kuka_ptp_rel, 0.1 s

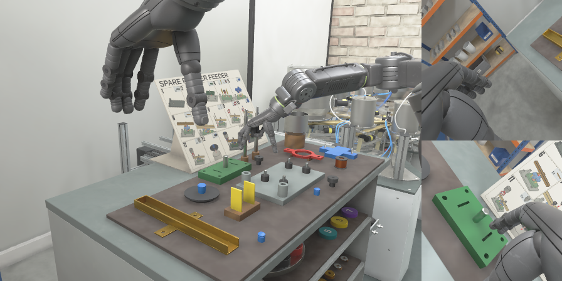R joints 86 43 -93 106 57 -58 52, 559 -103 92, 0 2 -100, 94 35 1, 81, tips 13 -10 103, 20 86 105, 5 89 106, -9 34 56, -18 33 50. L joints 60 131 -39 122 120 -64 3, 300 454 324, 0 0 -100, -100 0 0, 81, tips 13 10 103, 18 -89 104, 3 -90 105, -11 -90 102, -24 -88 86. Torso joints 716. Base. Camera 29 688 397, 64 -71 -29, -75 -67 0

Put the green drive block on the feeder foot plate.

R: PTP_REL {A1 0.07, A2 -3.85, A3 0.09, A4 -4.57, A5 -0.43, A6 -1.90, A7 2.61}
